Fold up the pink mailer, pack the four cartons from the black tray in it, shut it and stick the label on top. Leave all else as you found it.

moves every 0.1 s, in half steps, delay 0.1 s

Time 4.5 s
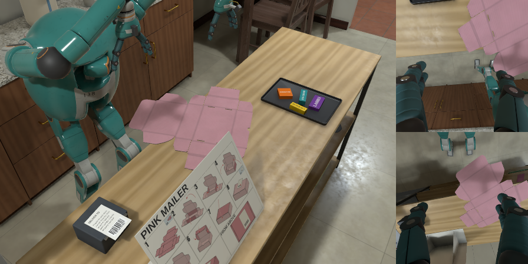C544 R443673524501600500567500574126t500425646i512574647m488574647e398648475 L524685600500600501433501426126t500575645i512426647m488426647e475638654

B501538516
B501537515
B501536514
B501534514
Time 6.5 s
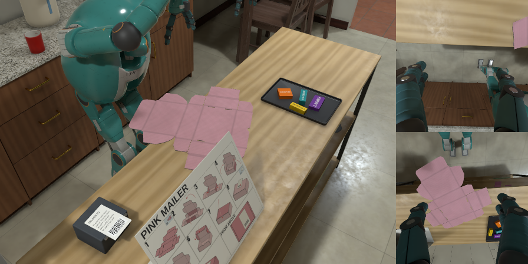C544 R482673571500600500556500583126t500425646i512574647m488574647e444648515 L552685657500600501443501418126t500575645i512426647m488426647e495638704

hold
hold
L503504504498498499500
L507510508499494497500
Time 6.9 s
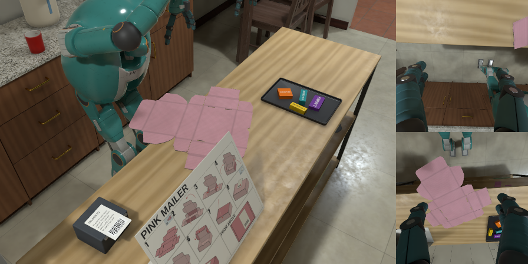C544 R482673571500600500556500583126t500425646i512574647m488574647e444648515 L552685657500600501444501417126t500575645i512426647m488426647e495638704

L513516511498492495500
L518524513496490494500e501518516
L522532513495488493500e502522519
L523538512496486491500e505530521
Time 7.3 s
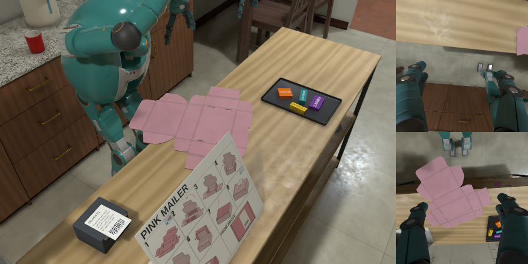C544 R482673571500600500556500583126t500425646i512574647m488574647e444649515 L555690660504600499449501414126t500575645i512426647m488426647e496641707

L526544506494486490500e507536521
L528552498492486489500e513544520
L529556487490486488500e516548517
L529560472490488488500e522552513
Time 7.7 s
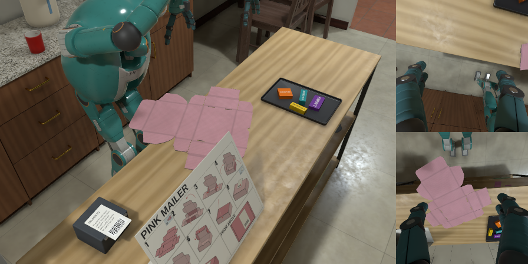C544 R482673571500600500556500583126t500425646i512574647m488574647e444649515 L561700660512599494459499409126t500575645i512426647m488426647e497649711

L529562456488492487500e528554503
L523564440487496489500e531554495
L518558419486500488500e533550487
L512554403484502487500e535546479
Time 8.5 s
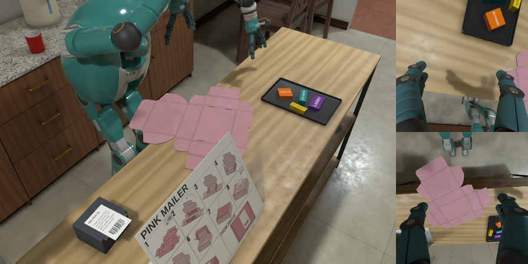C544 R482673571500600500556500583126t500425646i512574647m488574647e444649515 L568723623529592473458487410126t500575645i512426647m488426647e512672705

L463510368482518487500e536516446
L456500373482520487500e531508446
L450496381486520488500e529498441
L446492393486520488500e524494447
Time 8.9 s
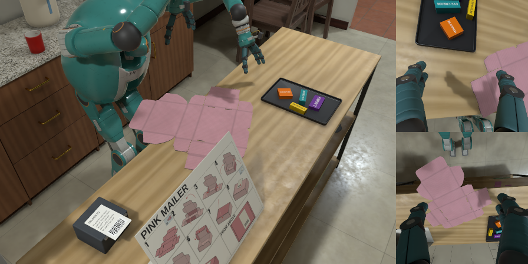C544 R482673571500600500556500583126t500425646i512574647m488574647e444648515 L560725594533584457444481419126t500575645i512426647m488426647e521676693

L444490405487520491500e520492452
L445492421490518493500e516492454
L453488434490516493500e512490463
L461490449492514494500e508490470
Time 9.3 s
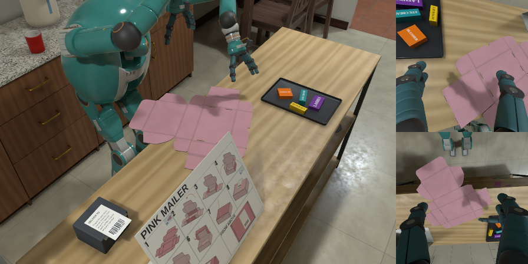C544 R482672571501600500556500583126t500425646i512574647m488574647e444648515 L548722574532577446432479430126t500575645i512426647m488426647e525674681

L469494464496510496500e506492474
L479494476496508498500e504492484
L487500489498504499500
hold
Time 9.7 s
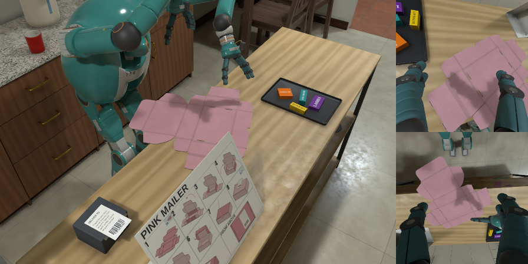C544 R482673571500600500556500583126t500425646i512574647m488574647e444649515 L542721566530575441427479436126t500575645i512426647m488426647e527672675

hold
L502500501
hold
R504506488500498496500t500506500i500494500m500494500e490498488 Lt500493500i500507500m500507500
R513524464500496482500t500512500i500488500m500488500e465496458 Lt500488500i500512500m500512500
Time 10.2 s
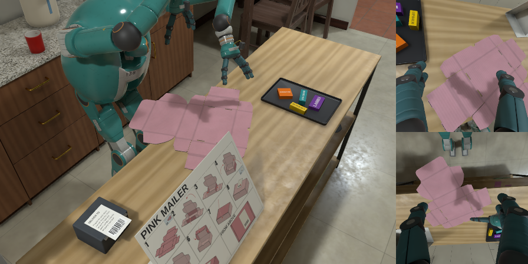C544 R482673571500600500556500583126t500425646i512574647m488574647e444649515 L541721566531574441426479436126t500575645i512426647m488426647e527672675

R522538442501494471500t500511500i500489500m500489500e442498433 Lt500489500i500511500m500511500
R523544431502494470500t500509499i500490499m500490499e438516427 Lt500491500i500511500m500511500
R524540434501494467500t500507500i500489500m500489500e444530434 Lt500493500i500511500m500511500
R525542436501492467500t500506500i500489500m500489500 Lt500494500i500511500m500511500
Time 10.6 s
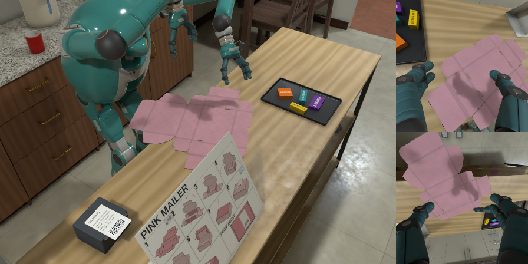C544 R487681558522598501551488585102t500439646i512559647m488559647e433649503 L541721566531574441427479436102t500561646i512441647m488441647e527672675

R524542434500492469500t500506500i500495500m500495500 Lt500494500i500511500m500511500
R524542434500494469500t500507500i500496500m500496500e444560446 Lt500494500i500511500m500511500
R524542434500494469500t500507500i500497500m500497500e442562451 Lt500493500i500511500m500511500
R524544434500494469500t500501500i500495500m500495500 Lt500492500i500510500m500510500
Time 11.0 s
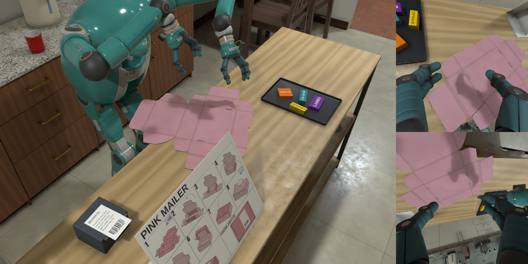C544 R494690544545589504542476587087t500447646i512551647m488551647e421661490 L541721566531574441427479436081t500553646i512455647m488455647e527672675

R526542435501492467500t500498500i500499500m500499500 Lt500491500i500505500m500505500
R526544435503492468500t500499500i500499500m500499500 Lt500491500i500503500m500503500
R526544435502494470500t500511500i500492500m500492500 Lt500491500
R525544436500494469500t500502500i500499500m500499500 Lt500499499i500505499m500505499
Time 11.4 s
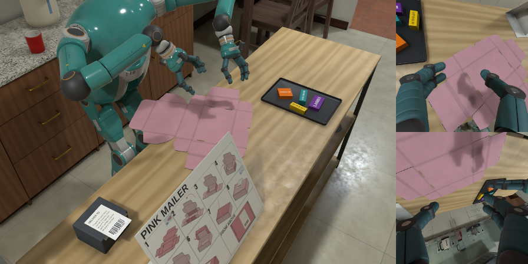C544 R499698531563578507531467589084t500447646i512548647m488548647e406674481 L541721566531574441427479436066t500544646i512462647m488462647e527672675

R525544436501494467500t500501500i500502500m500502500 Lt500499500i500501500m500501500
R524544434501492467500i500504500m500504500 Lt500495499i500504499m500504499
R521536444500494473500 Lt500486498i500508499m500508499
R512518470501498485500 Lt500498500i500499500m500499500
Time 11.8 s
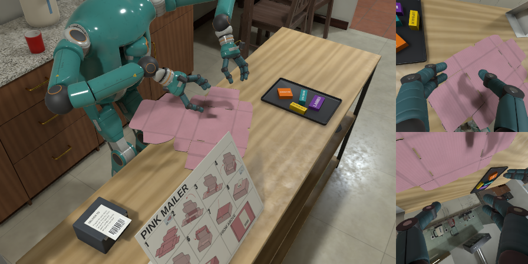C544 R506708515580559512516460590080t500451646i512547647m488547647e392685478 L541721566531574441427479436056t500538645i512465646m488465646e527672675

R504504493
hold
hold
hold
R502498501498500499500
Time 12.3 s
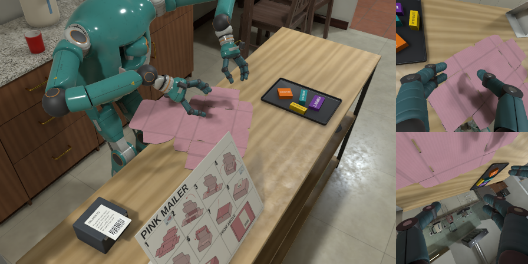C544 R507709512583555512514459590080t500451646i512548647m488548647e389687478 L541721566531574441427479436056t500538646i512464646m488464646e527672675

R505494498496500496500
R509488496493500492500
R511484492490498488500e500492500
R513478491487498485500e498490499
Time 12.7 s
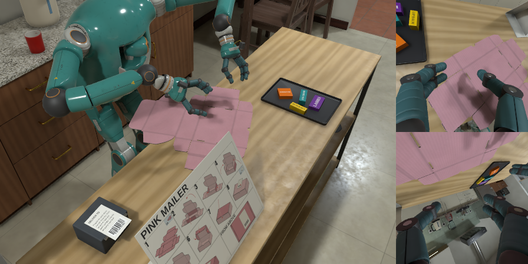C544 R508708512584553511513461591080t500451646i512548647m488548647e389688478 L541721566531574441427479436057t500538646i512464646m488464646e527672675

R516472490486498484500e498494499
R519468494483496480500e504496500
R519462494479494476500e500494500
R518458496475492474500e500496500
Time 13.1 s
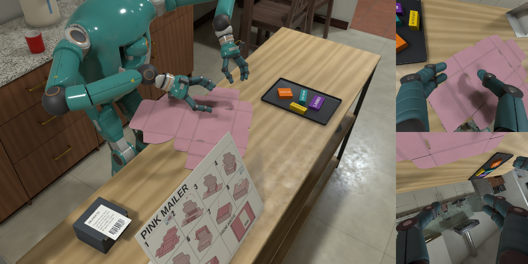C544 R512702510590542507506470595080t500451646i512548647m488548647e390686478 L541721566531574441427479436057t500538646i512464646m488464646e527672675

R518450500472490471500e500494500
R515452505470490470500e500494500
R513446511468488471500e500492500
R508446520464484469500e500494500
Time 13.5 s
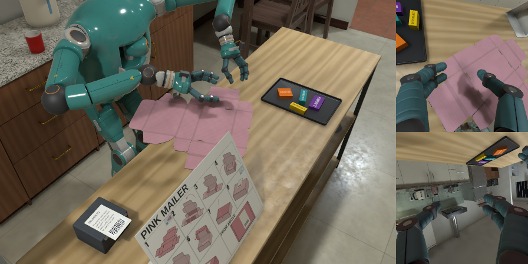C544 R516691510597523507495491599080t500451646i512548647m488548647e389684478 L541721566531575441427479436057t500538646i512464646m488464646e527672675

R505450527461480470500e500494500
R500454536459478471500e500492500
R495460542455476469500e500492500
R490470551453474472500e498494499
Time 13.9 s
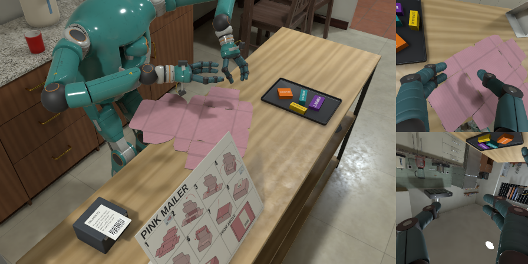C544 R517680515599506515484518597080t500451646i512548647m488548647e390682478 L541721566531574441427479436057t500538646i512464646m488464646e527672675

R485480553450472475500e500492500
R481492555447472476500e500492500
R479506556445470480500
R475518555443470485500
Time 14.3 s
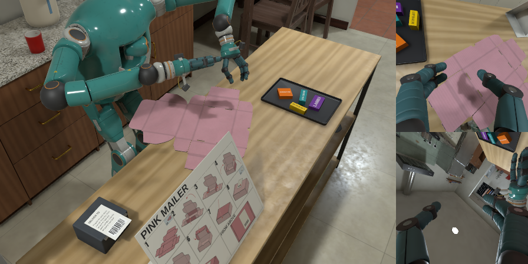C544 R514674528593495537473560575080t500451646i512548647m488548647e390680478 L541721566531575441427479436057t500538646i512464646m488464646e527672675

R472534547441472488500
R471546539438472489500e498492499
R474556530439474492500e500498500
R477566515439478497500e500492500
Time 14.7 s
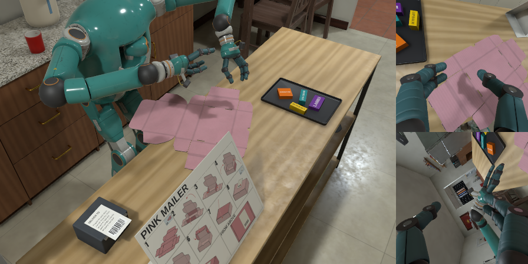C544 R507682540582507557469589534080t500451646i512548647m488548647e389678478 L541721566531574441427479436057t500538646i512464646m488464646e527672675

R477566502438480498500e502490501
R479574489436482502500e500492500
R482568478438484503500e502488501
R484566465440488504500e499488502
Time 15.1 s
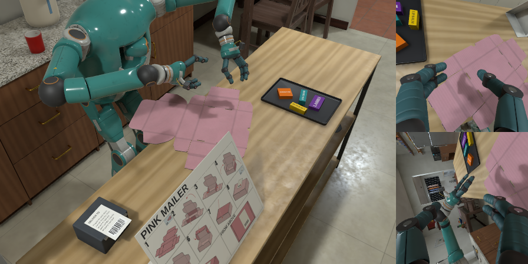C544 R502698541573534559469594484080t500451646i512548647m488548647e389676478 L541721566531575441427479436057t500538646i512464646m488464646e527672675

R487564454442492505500e497490501
R491554446445494504500e497488501
R492550440446498505500e500492500
R494538437449500504500e500492500
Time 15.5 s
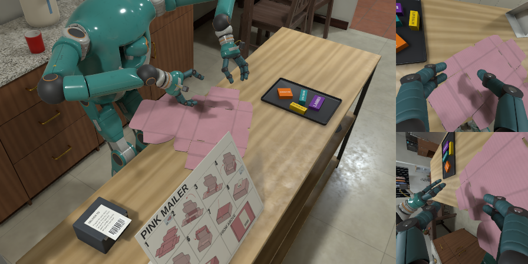C544 R499710532569556545470579448080t500451646i512548647m488548647e389674478 L541721566531574441427479436057t500538646i512464646m488464646e527672675

R495530437453500504500e500494500
R497518438456502503500e502494501
R496514440461504503500
R498510445465504503500
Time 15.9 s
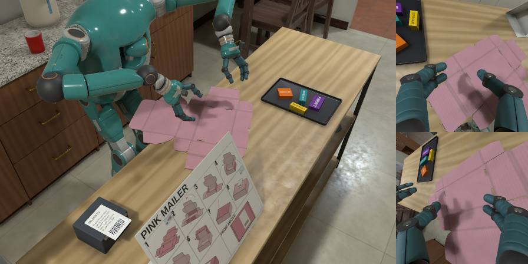C544 R498719516567572518468550420080t500451646i512548647m488548647e389673478 L541721566531574441427479436057t500538646i512464646m488464646e527672675

R498504450470504501500
R498502459473504500500
R497500465478504500500
R500498473484502501500
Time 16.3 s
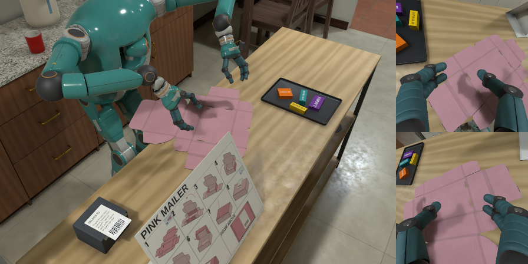C544 R498721504567574499465530411080t500451646i512548647m488548647e389672478 L541721566531574441427479436057t500538646i512464646m488464646e527672675

R499498479488502501500
R499500488493502501500
hold
hold
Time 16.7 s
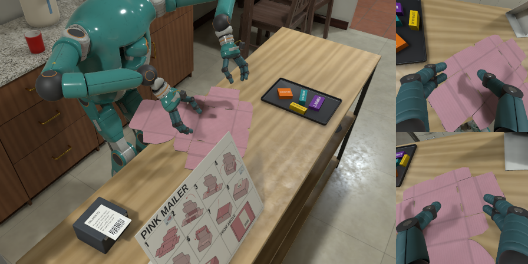C544 R498721500566574490463521410080t500451646i512548647m488548647e389671478 L541721566531574441427479436057t500538646i512464646m488464646e527672675

R497528496 L503530499
R493558492500502500500 L505562498
R492570489 L506576496
R492562489500502500500 L504570496498500499500
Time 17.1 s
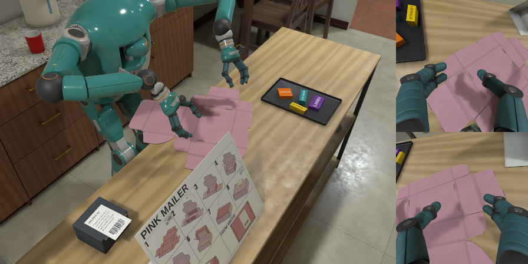C544 R497727499566574490462521410080t500451646i512548647m488548647e388674478 L542728566530575441426479436057t500538646i512464646m488464646e527676674

R493554492 L504558497
R496544496 L503546499e500520496
R497534496 L501534498
R499526497 L500526500
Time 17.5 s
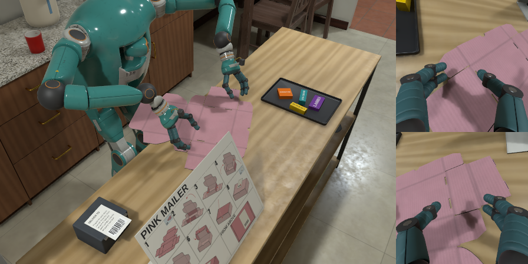C544 R496739497566574489462521410080t500451646i512548647m488548647e388680478 L543741565531574440426479436057t500538646i512464646m488464646e528683673

R498524499 L499526502
R500520500 L500520500
R500512500 L500512500
hold
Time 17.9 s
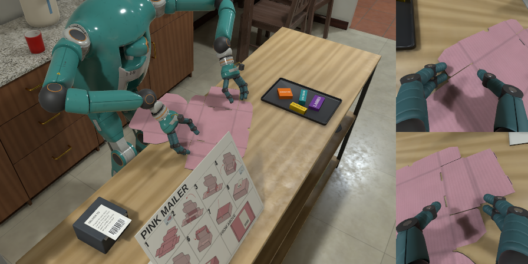C544 R495744496566574489461521410080t500451646i512548647m488548647e388683478 L543746565531574440426479436057t500538646i512464646m488464646e528685673

Lm500498501
hold
R501506503 Lm500497501
R507506504503500499500 L490508497
R515506505501498498500 L481506497501502503500m500496502
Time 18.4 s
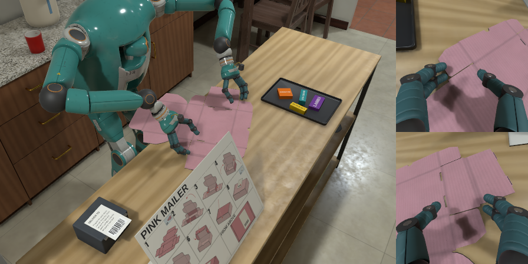C544 R495744496566574488461520410080t500451646i512548647m488548646e388683478 L543746565532574440426480436056t500538646i512464646m488464646e528685672

R530506499500498496500 L464506509503504508500
R541506489499498493500 L451508522505502512500
R547506486497498492500e530512504 L440508530509502513500
R552508486497498492500e533512505 L435510532511504514500
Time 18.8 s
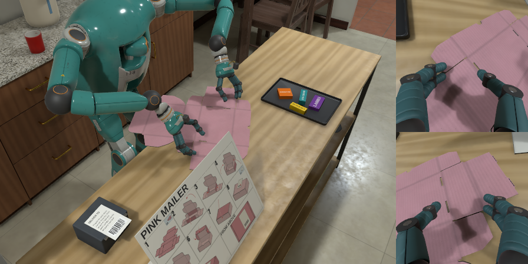C544 R502744495569572487463520409080t500451646i512548647m488549646e392685478 L535745568528576442426479437058t500538646i512464646m488461647e528685674

R555508489497496492500 L431510531510504516500m500501500
R557508493498496490500 L429510525510504516500e499488502
R556508499498496490500m500499501 L428510520511506514500m500502500
R556508504497494492500 L427510517511508514500
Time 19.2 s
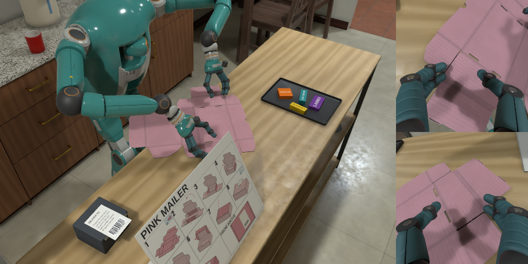C544 R514744493573567486466518408081t500451646i512548647m488549646e400688480 L521746574520582447425478438058t500538646i512464646m488462647e527682675

R557508506497494492500m500498501 L427508513511510514500
R559508512499494493500 L426508510509510513500
R558508518499494493500m500497501 L424508505507512513500
R555508523499494493500 L426508501505516512500m500501501
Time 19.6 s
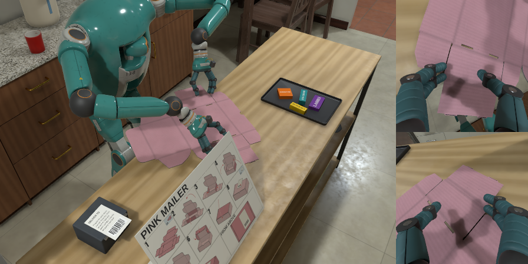C544 R524744495576563487470517406081t500451646i512548647m488550646e409691483 L507746576511587451423477441057t500538646i512464646m488463646e528682672

R551508528499492493500 L432504497504522509500
R549508531501492494500m500495501 L435502497503526508500e504498475
R548508533501494494500 L435500492501528507500m500502500
R548508538501492494500e539510524 L436498488501528507500
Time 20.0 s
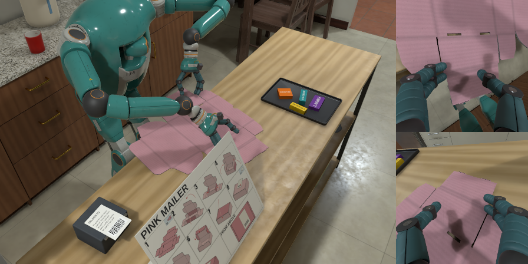C544 R536744501580559489476515404081t500451646i512548647m488550647e417695487 L490747576497589454415473455057t500538646i512464646m488463647e529683667

R542508537502492496500m500495501 L445500488502522505500
R531506531502494496500 L459500488501516503500
R520506523m500496500 L473500491499510502500m500500499
R513502513 L484496496499506502500
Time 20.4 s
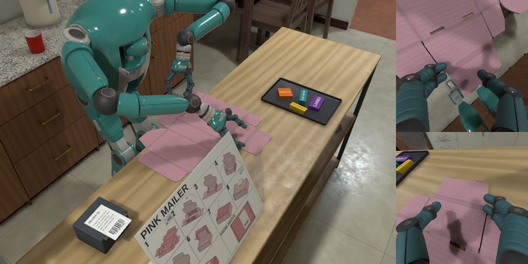C544 R544744508582556492481515403080t500451646i512548647m488548647e425696491 L478746573487589456410471468057t500538646i512464646m488464647e530684659

R508488502 L491480504501508503500m500499500
R501470494 L500466509501508503500
R483460489502502501500m500501500 L518462500497504501500
R461464489504506504500m500503500 L537466485495500497500
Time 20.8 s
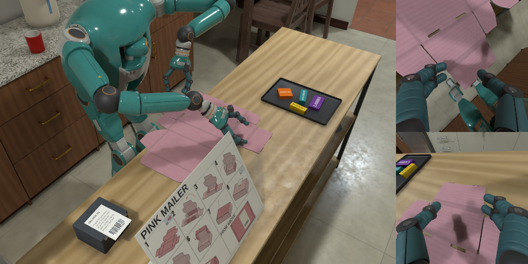C544 R545740508582556493481516403078t500451646i512548647m488545647e426694492 L477741574484589457409470472057t500538646i512464646m488463647e530682659

R438468489507508508500 L559472467490494493500
R421470492508508511500 L574474454487488491500e498484508
R411472494509508513500 L583474450487486489500e499486502
R411472494509508513500 L583474450486486488500e500492500
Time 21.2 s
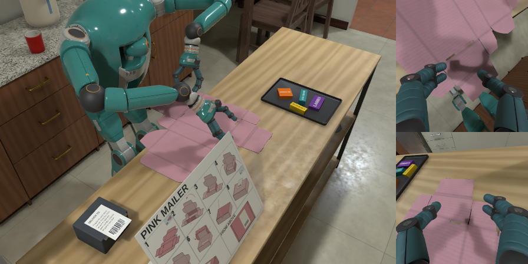C544 R530733506578562491474519405080t500451646i512548647m488547647e416688485 L491734566491586449409472470057t500538646i512464646m488463647e529677662

R412476492509508513500 L583478450486488488500e500500496
R412478492509508513500 L586482449486488488500e501502489
R411480494509508513500e438458485 L584484448486486488500
R410488493508508515500 L581488449486486488500
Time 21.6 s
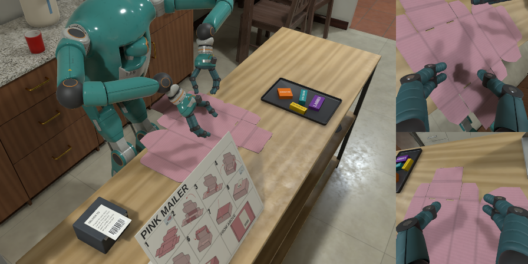C544 R510728504571570491466522409080t500451646i512548647m488548647e402680480 L511730555503580440410476464057t500538646i512464646m488463647e529676661

R411486491509508513500 L581488449484486487500
R410490493509508513500 L583496450484486487500
R410496493508510515500 L584500448486486488500
R410500493509510513500 L587504447486484488500e499518466
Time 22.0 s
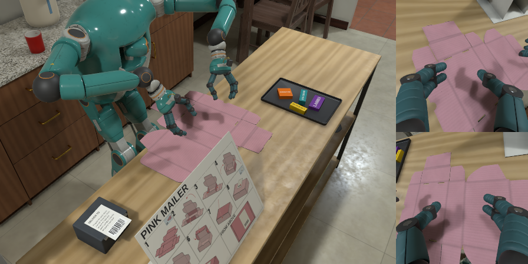C544 R492726502564576491459524412080t500451646i512548647m488548647e386672478 L527727544515573433412479458057t500538646i512464646m488463647e530680657

R411502491509508513500 L587506447486486488500
R410502493511508514500 L584506448485486486500
R410504493511508514500 L584506448485486486500
R416502494507508513500 L578506452486486488500
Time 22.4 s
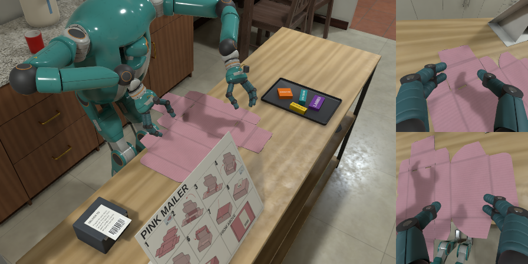C544 R469726500554584492449525418080t500451646i512548647m488548647e369666480 L549728531531562428415483449057t500538646i512464646m488463647e529685649

R448502496504506509500 L546504470
L514502489496496498500
L503500499
hold
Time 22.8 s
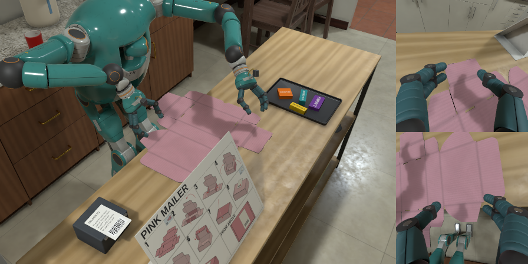C544 R460726500550586493445525420080t500451646i512548647m488548647e360663483 L558729526537557427418483446057t500538646i512464646m488463647e528689642

R501506498 L500504500
R497532496 L501530494
R497560496 L504558488500502500500
R499564497 L505564489
